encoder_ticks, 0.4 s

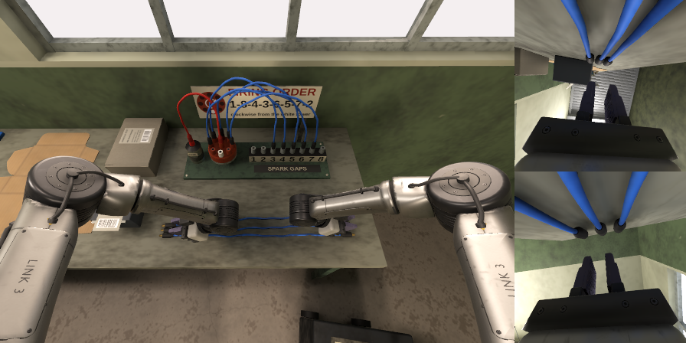R joints 82 23 -129 96 68 -111 -6, 452 -274 64, -2 -87 -48, 100 -3 0, 19. L joints 83 18 -130 98 73 -111 -2, 437 236 67, 0 87 -49, -100 0 0, 19. Torso joints 392. Base. Head 0 58. Camera 229 0 707, 53 0 -85, 0 -100 0
2982,2313,586,3144,2822,788,1980,19,2992,2254,573,3161,2874,785,2031,19,392,0,0,2048,2047,2707

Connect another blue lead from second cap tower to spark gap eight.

2958,2300,573,3106,2791,814,1960,19,2992,2254,573,3161,2874,785,2031,19,392,0,0,2048,2047,2707
